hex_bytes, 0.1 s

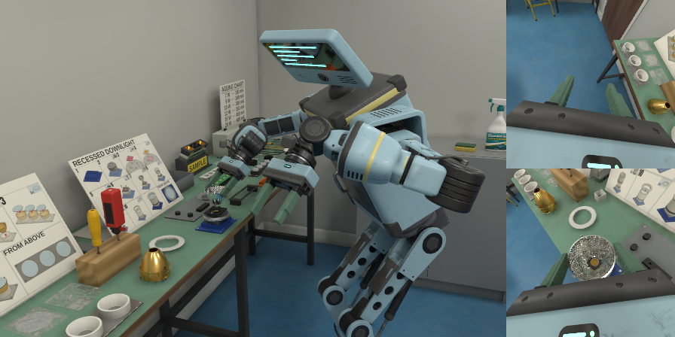R -143 519 1468, -61 64 -47, -61 0 79, 82. L 17 371 890, -54 65 -53, -70 0 72, 60. Base. Camera 647, -1 29 96, 100 3 0

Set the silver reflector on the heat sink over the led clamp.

7FC7F982780080080044480080080080080080074E800800800
